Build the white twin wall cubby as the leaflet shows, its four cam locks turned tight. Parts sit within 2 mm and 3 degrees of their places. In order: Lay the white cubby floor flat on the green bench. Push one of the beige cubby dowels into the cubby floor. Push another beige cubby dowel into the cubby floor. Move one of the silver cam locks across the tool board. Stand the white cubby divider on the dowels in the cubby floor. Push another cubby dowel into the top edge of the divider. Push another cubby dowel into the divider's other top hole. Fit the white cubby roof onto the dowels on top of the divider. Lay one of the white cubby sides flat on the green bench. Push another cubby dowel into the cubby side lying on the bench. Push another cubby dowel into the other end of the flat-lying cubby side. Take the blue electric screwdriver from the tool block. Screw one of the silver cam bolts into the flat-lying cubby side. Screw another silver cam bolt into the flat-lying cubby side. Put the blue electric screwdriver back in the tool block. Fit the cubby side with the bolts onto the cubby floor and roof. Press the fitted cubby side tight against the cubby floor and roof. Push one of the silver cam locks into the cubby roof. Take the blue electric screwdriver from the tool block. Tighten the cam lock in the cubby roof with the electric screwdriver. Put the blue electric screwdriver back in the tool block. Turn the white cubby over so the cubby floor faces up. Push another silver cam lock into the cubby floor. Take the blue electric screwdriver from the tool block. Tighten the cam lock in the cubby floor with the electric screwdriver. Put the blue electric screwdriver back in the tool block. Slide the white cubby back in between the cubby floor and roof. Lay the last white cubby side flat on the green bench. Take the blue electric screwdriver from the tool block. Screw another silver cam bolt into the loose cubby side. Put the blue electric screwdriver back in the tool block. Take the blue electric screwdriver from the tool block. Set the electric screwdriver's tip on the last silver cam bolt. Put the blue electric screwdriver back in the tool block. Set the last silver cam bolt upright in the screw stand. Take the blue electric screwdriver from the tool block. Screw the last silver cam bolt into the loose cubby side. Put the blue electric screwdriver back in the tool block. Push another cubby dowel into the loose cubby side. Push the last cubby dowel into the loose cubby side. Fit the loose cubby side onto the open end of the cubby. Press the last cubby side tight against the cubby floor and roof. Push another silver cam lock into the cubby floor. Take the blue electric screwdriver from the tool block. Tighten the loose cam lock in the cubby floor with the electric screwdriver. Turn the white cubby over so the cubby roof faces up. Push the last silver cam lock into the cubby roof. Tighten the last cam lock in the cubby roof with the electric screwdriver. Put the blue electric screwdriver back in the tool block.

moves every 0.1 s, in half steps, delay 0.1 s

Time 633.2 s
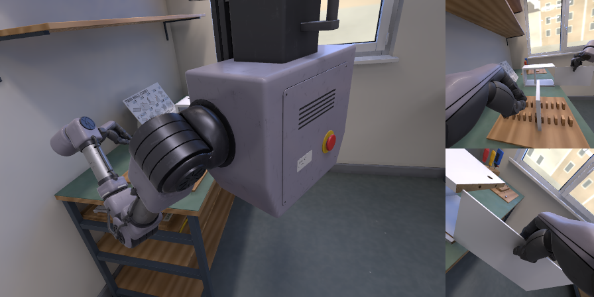C528 R525615565500599516521485597000t515542624i521554625m505552625r488543555l472541551e558607470 L401589454550575544516542411000t514461623i520452625m505450624r489449622l463412609e429611367

R499500493499506497500 Li500497500
R500498496 Li500497500
R497498497502502501500 Li500497500
R497498497503500499500 Li500498500
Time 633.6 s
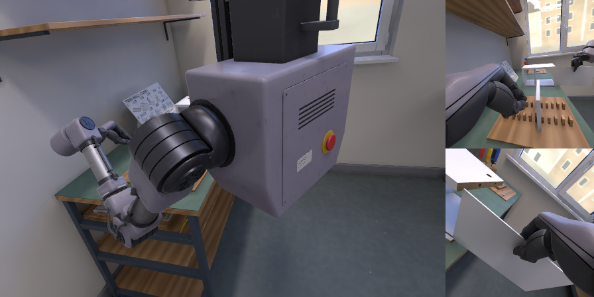C528 R524615563501599516523485596000t515542624i521554625m505552625r488543555l472541551e557607469 L401589454550575544516542411000t514461623i521452625m505450624r489449622l463412609e429611367

R499500497503500499500 Li500498500
R499500502500500500500
R500500504 Li500497500
R500498506497500501500 Li500497500
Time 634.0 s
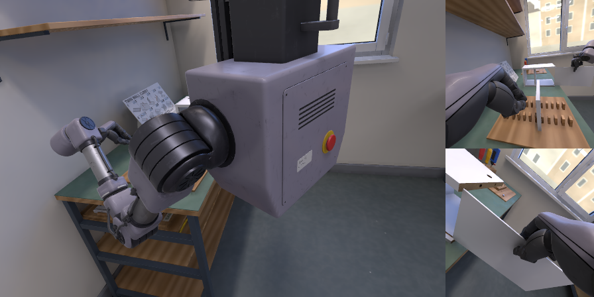C528 R524615564501599516523484596000t515542624i521554625m505552625r488543555l472541551e557607469 L401589454550575544516542411000t514461623i520452625m505450624r489449622l463412609e429611367

R500498506497500501500 Li500497500
R500498506496500500500 Li500498500
Li500498500
hold
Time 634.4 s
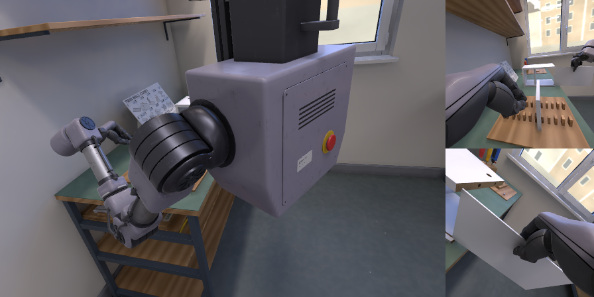C528 R524615564501599514523487596000t515542624i521553625m505553625r488543555l472541551e556606470 L401589454550575544516542411000t514461623i520452625m505450624r489449622l463412609e429611367

R497498497503500499500 Li500497500
R496498494504500500500 Li500497500
R496500494504500500500 Li500497500
R495500496505500498500 Li500498500
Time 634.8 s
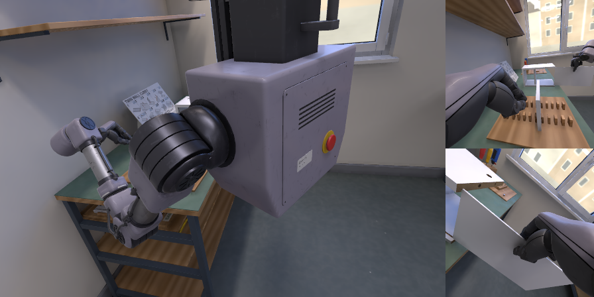C528 R524615563501599516523484596000t515542624i521554625m505552625r488543555l472541551e556607469 L401589454550575544516542410000t514461623i521452625m505450624r489449622l463412609e429611367

R495498496 Li500498500
R497498501
R500498506497500501500 Li500497500
R501498509495500502500 Li500497500
